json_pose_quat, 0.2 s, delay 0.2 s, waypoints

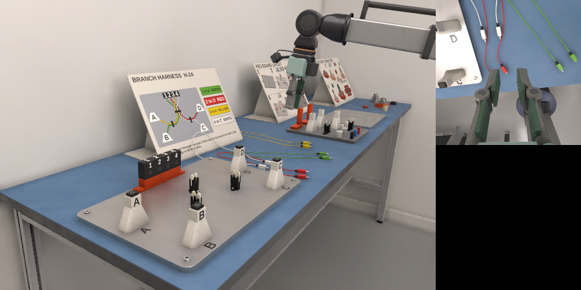R 803 128 198, 12 3 -99, -13 -99 -5, 23. Base. Camera 391 1114 383, 54 -79 -29, -82 -57 2
{"arm": {"position": [0.803, 0.128, 0.198], "rotation": [0.021, -0.996, 0.066, -0.060], "gripper": 0.023}, "base": [0.000, 0.000, 0.000]}

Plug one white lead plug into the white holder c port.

{"arm": {"position": [0.854, 0.183, 0.097], "rotation": [0.002, -0.987, 0.018, 0.157]}}
